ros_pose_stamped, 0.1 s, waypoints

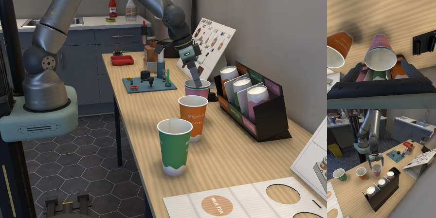R 560 -140 158, 36 -10 -93, 26 97 0, 108. Camera 180 -1163 502, 23 89 -39, 97 -25 0
pose: {position: {x: 0.5596, y: -0.1404, z: 0.1583}, orientation: {x: 0.128, y: 0.973, z: -0.024, w: 0.189}}
gripper: {position: 0.1077}

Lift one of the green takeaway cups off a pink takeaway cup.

pose: {position: {x: 0.5608, y: -0.1410, z: 0.1529}, orientation: {x: 0.131, y: 0.972, z: -0.025, w: 0.191}}
gripper: {position: 0.1076}
